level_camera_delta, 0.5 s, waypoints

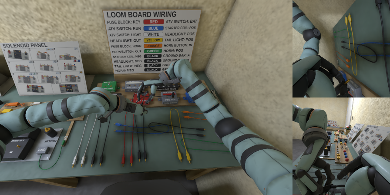R -11 390 335, -35 75 -57, -92 -17 34, 13, tips 13 22 104, 13 57 105, 5 37 62. L -20 427 317, 26 71 65, -93 0 37, 1, tips 14 -27 90, 16 -44 92, 6 -38 53. Base. Head -3 43. Camera 545, 0 74 67, 100 0 0

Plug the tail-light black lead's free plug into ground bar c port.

R493518490499503500499t500500500i500500500m500500501 L500500500500500500499t503481489i504518485m500500500 B500500500
